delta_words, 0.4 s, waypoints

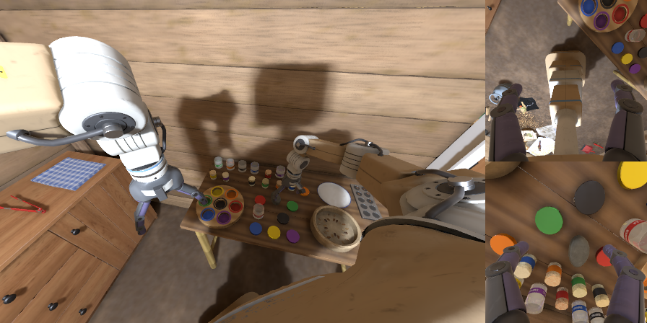R 219 661 481, 0 100 1, -95 0 -31, 110, tips 0 -63 146, 0 63 147. L -164 356 204, 0 100 0, 85 0 53, 126, tips 0 75 146, 0 -74 147. Base. Head -32 42. Camera 752, 0 67 74, 100 0 0

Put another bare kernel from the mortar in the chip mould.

R right 99 down 4 near 59 ccw 4 close 24t500509500i500483500 L right 0 B500500500
